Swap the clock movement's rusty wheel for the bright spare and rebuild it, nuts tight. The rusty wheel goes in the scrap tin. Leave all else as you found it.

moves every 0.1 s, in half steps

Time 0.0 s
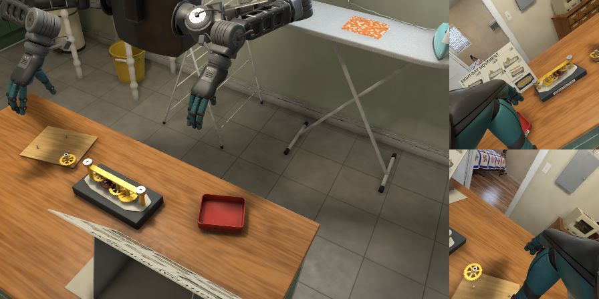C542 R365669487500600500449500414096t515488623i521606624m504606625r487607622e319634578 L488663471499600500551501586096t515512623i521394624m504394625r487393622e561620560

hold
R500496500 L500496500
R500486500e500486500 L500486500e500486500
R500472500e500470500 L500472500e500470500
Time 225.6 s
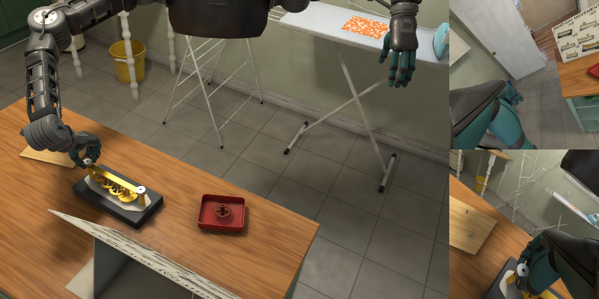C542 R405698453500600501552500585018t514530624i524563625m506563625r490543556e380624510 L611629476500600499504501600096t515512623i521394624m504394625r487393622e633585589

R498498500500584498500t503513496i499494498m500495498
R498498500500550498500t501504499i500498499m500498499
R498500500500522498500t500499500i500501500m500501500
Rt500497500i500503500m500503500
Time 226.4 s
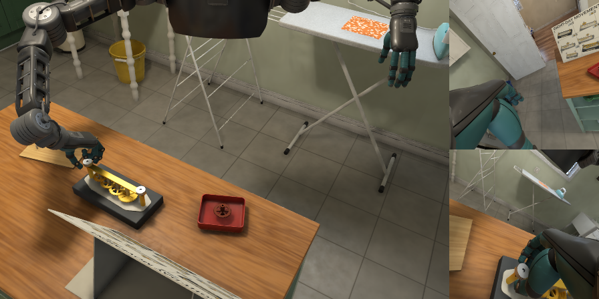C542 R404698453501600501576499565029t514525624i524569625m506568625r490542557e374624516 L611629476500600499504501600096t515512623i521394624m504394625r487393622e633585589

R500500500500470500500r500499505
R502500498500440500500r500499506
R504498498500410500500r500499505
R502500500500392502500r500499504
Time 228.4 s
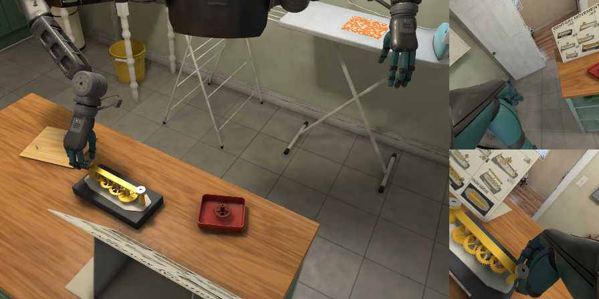C542 R405697454500600501474501404024t515527624i524566625m506566625r490540566e359611540 L611629476499600499504501600096t515512623i521394624m504394625r487393622e633585589

R496498498498452498500t500503500i499496500m500496500
Rt500503500m500496500
R500502500500524500500i500501500
R500502500500560500500t500505499i500497499m500498499
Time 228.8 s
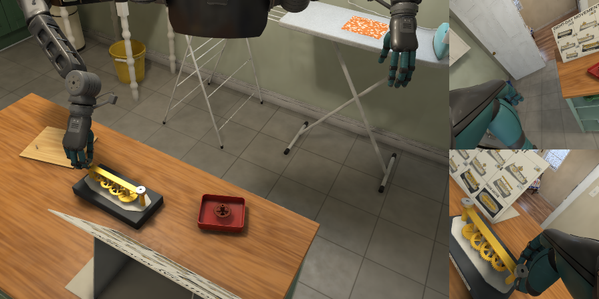C542 R405697453500600500476500403021t515528624i524565625m506564626r490540566e358611544 L611629476500600499504501600096t515512623i521394624m504394625r487393622e633585589

R502502500500590500500t501511497i499493498m500495498r500500497
R500500498500608500500t502516495i498490497m500492496
R500500498500616500500r500500497
R500500498500618500500t503516495i499491497m500492497r500500497e556504402
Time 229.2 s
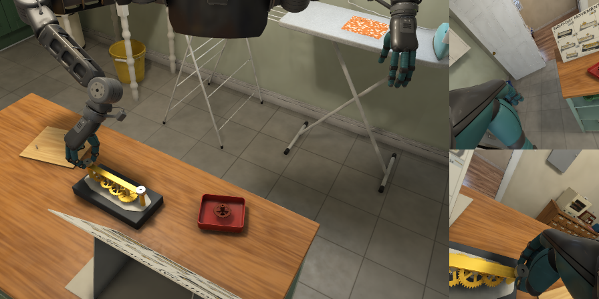C542 R405698453501600500416501445018t515530624i523563625m506562624r490541562e365613529 L611629476500600500504500600096t515512623i521394624m504394625r487393622e633585589

R500500498502620502500i499491498
R500498498502620502500t503517495r500500497
R500500498502618500500r500501497
R500500498502618500500
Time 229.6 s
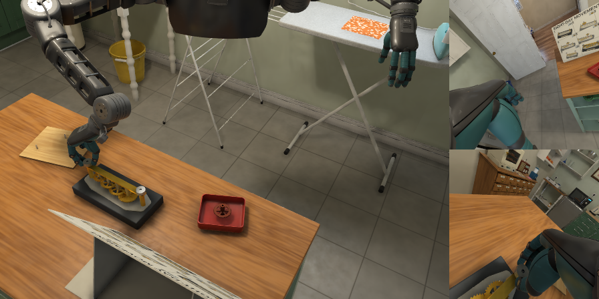C542 R405698453501600500403501525018t514530624i524562625m507562625r490541558e376616513 L611629476500600500504500600096t515512623i521394624m504394625r487393622e633585589

R500500498502618500500e543522459
R500500498502618500500r500501498e539508464
R500500496500618500500
R498500496500620500500
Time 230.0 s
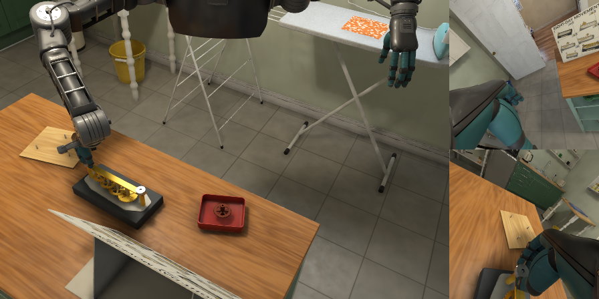C542 R405698453500600500453500588018t514530624i524563625m507563625r490542556e383619506 L611629476500600500504500600096t515512623i521394624m504394625r487393622e633585589

R498500498500620500500
R498500498500618500500t505517495m499492497r499501499
R498500498500618500500
R496500498500616498500e465506536
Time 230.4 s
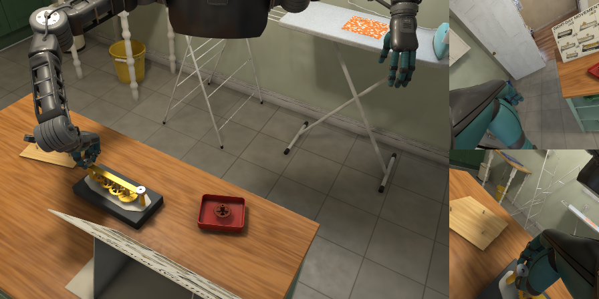C542 R405698453499600500533500594018t515530624i524563625m506562625r489543555e382623508 L611629476500600499504501600096t515512623i521394624m504394625r487393622e633585589

R496500500500604498500
R496500500500584498500t503512497i499493498m500494498
R498500500500552498500t501504499i500498499m500498499
Rt500499500i500501500m500501500
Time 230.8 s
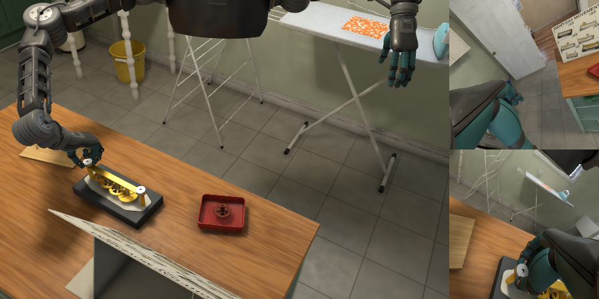C542 R405698453500600501574499567019t515529624i525564625m506563625r489543555e375624515 L611629476500600499504501600096t515512623i521394624m504394625r487393622e633585589

R498500500500506500500t500497500i500503500m500503500
Rt501495500i500505500m500505500
Rt501495500i499506500m500506500r500498504
Rt500497500i499504500r501497506
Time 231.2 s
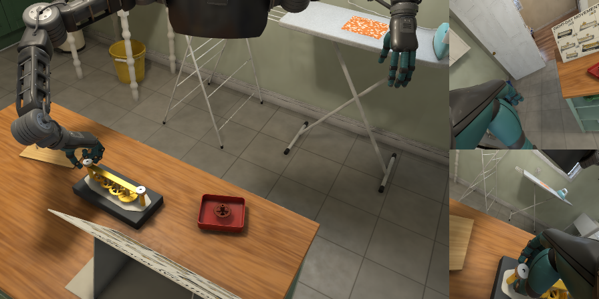C542 R404698453500600501575499566030t515524624i524570626m506569625r489542558e375624516 L611629476500600499504501600096t515512623i521394624m504394625r487393622e633585589

Rm500502500r501498508
hold
R500500500500484500500i500499500r500500504
R500500500500456500500
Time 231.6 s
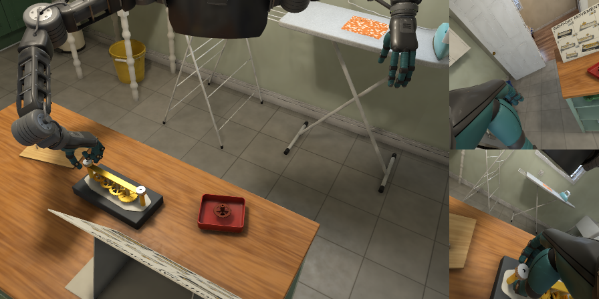C542 R404698453500600501570499572032t515524624i524570625m506570625r490540565e375624515 L611629476500600499504501600096t515512623i521394624m504394625r487393622e633585589

R502500498500426500500r500500502
R502500498500404500500
R502500498500392500500
R502498500500388500500e528480471
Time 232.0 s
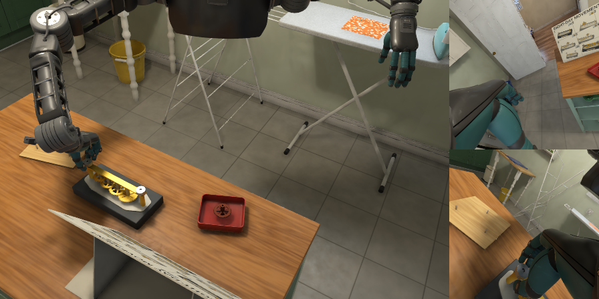C542 R405698453501600500509500600031t515524624i524569625m506570625r490540566e382623508 L611629476500600499504501600096t515512623i521394624m504394625r487393622e633585589

R502500500500388502500
R500498500500388502500
R502500502500388500500
R500500502500388500500
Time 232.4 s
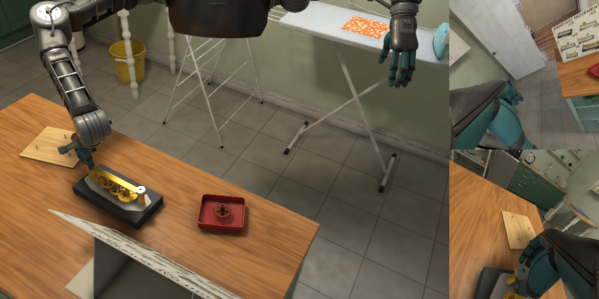C542 R405698453501600500434500575031t515524624i524569625m506570625r490541566e383619506 L611629476500600499504501600096t515512623i521394624m504394625r487393622e633585589

R500500500500388500500
R500500500500388500500
R500500502500388500500
R500500502500388500500e454472549
